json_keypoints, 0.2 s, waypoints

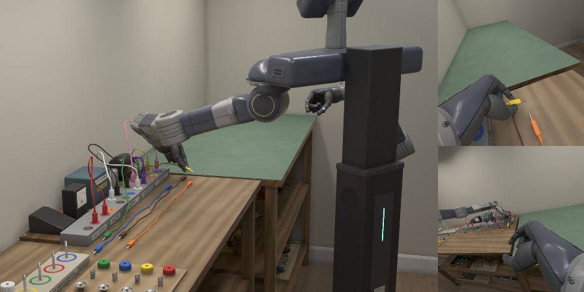R 361 -240 241, -33 76 -56, 85 49 17, 14, tips 15 26 124, 15 67 126, 6 44 74, -10 41 66, -21 39 60. L 588 167 49, -36 -30 -88, -64 77 0, 0, tips 15 -37 124, 16 -58 125, 7 -45 63, -10 -43 56, -22 -42 51. Base. Camera -1323 1406 681, 79 -57 -24, -59 -81 0
{"right": {"points": [400.6, -331.2, 307.9, 346.8, -248.3, 237.6, 376.0, -231.5, 243.5], "thumb": [15.4, 26.2, 124.1], "index": [15.4, 67.0, 125.6], "middle": [6.2, 43.7, 74.2], "ring": [-9.8, 40.5, 65.9], "little": [-21.0, 38.8, 59.8]}, "left": {"points": [631.2, 202.2, 155.2, 581.6, 174.5, 49.0, 594.4, 159.0, 48.9], "thumb": [15.1, -36.5, 124.2], "index": [15.8, -58.0, 125.5], "middle": [6.7, -45.2, 63.2], "ring": [-10.2, -42.6, 55.8], "little": [-21.9, -41.6, 50.9]}, "base": [0.0, 0.0, 0.000]}

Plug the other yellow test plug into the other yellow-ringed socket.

{"right": {"points": [400.0, -330.9, 308.2, 346.4, -248.1, 237.9, 375.4, -231.3, 243.7], "thumb": [15.2, 26.1, 124.0], "index": [15.3, 66.8, 125.5], "middle": [6.0, 43.7, 74.4], "ring": [-9.9, 40.6, 65.9], "little": [-20.7, 38.8, 59.8]}, "left": {"points": [601.6, 198.4, 196.8, 567.9, 182.7, 82.2, 581.3, 167.0, 82.3], "thumb": [16.7, -50.7, 119.3], "index": [17.9, -44.1, 120.4], "middle": [6.7, -45.1, 63.2], "ring": [-10.2, -43.6, 55.3], "little": [-21.6, -42.0, 50.4]}, "base": [0.0, -0.1, 0.000]}
